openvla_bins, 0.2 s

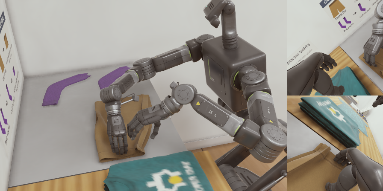R -89 212 1496, 5 87 49, 22 47 -86, 65, tips 15 7 124, 21 87 125, 4 87 125, -13 87 122, -27 87 110. L -3 139 1266, -21 85 47, 97 14 18, 59, tips 15 -10 124, 21 -84 126, 4 -84 125, -13 -84 122, -28 -86 109. Base. Camera 1746, -5 -86 -50

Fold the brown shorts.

127 128 129 128 128 128 155 128 132 128 128 126 128 128 126 128 128 126 128 128 126 128 128 128 128 128 128 128 158 128 128 128 128 128 128 128 128 128 128 128 128 128 128 128 128 128 128
